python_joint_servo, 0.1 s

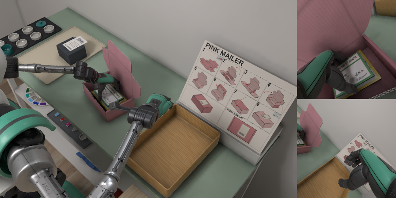R joints 67 107 -58 126 97 -38 3, 438 -350 1098, 24 9 -97, 91 33 26, 50, tips 15 14 125, 21 79 125, 4 79 125, -12 80 121, -28 82 109. L joints 50 27 -63 96 25 -68 50, 529 24 852, 0 -3 -100, -98 21 -1, 85, tips 15 4 125, 21 -97 127, 4 -95 125, -13 -95 121, -27 -93 108. Torso joints 293. Base. Camera -80 -791 1947, 49 45 -75, 68 -74 0
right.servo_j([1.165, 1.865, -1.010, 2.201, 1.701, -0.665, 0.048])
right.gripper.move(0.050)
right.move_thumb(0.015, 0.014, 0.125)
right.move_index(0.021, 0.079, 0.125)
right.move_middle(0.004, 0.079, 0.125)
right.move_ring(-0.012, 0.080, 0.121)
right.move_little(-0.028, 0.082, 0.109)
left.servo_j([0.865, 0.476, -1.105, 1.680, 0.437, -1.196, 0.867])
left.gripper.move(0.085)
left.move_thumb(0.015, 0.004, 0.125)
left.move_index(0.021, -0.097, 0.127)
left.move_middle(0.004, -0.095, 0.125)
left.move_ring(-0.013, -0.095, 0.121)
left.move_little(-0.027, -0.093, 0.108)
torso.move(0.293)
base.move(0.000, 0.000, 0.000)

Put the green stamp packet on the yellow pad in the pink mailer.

left.servo_j([0.863, 0.476, -1.105, 1.682, 0.434, -1.194, 0.870])
left.gripper.move(0.071)
left.move_thumb(0.014, -0.006, 0.126)
left.move_index(0.021, -0.095, 0.127)
left.move_middle(0.004, -0.091, 0.125)
left.move_ring(-0.013, -0.092, 0.122)
left.move_little(-0.028, -0.095, 0.107)
